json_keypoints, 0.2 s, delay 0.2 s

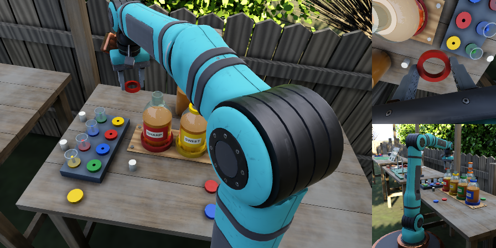R 665 180 210, 0 0 -100, -21 98 0, 52. Camera -23 169 691, 70 -19 -69, -18 -98 9
{"arm": {"points": [664.6, 179.6, 329.7, 672.6, 145.1, 209.6, 657.8, 215.0, 209.8]}}

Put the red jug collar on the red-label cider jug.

{"arm": {"points": [602.3, 116.6, 371.6, 609.3, 83.9, 251.7, 595.5, 149.1, 251.6]}}
